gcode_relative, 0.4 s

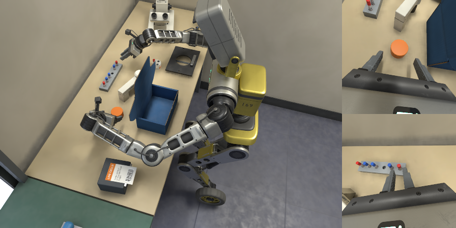R 604 -223 90, 72 16 -68, 21 -98 0, 21. L 542 169 70, -9 -70 -71, -99 12 0, 84. Base. Camera 145 850 1112, 9 -58 -81, -98 -19 3

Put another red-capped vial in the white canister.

T1 G91 G1 X4.4 Y1.8 Z-5.6 A-0.1 B-0.2 C-0.7 S20.9
